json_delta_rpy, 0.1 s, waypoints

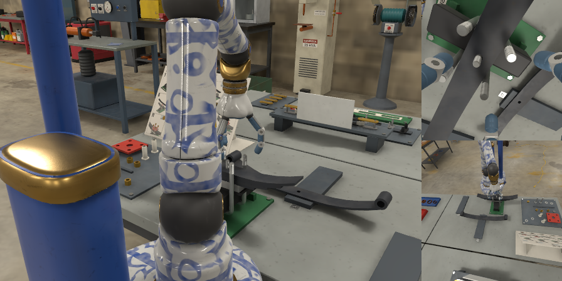R 401 148 1046, -2 0 -100, 100 -1 -2, 101, tips 0 -55 147, 51 29 146, -53 30 145. Base. Camera -364 -373 1441, 73 57 -38, 61 -79 -2

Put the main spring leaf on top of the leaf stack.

{"arm": {"position": {"x": 23.3, "y": -14.1, "z": 17.6}, "rotation": {"roll": 0.0, "pitch": 0.3, "yaw": 0.2}, "grip": 0.67, "thumb": {"thumb_x": 0.0, "thumb_y": -0.2, "thumb_z": 0.0}, "index": {"index_x": -2.9, "index_y": -1.6, "index_z": 0.8}, "middle": {"middle_x": 4.4, "middle_y": -2.2, "middle_z": 1.1}}, "base": {"forward": -0.4, "left": -0.2, "turn_left": 0.0}}
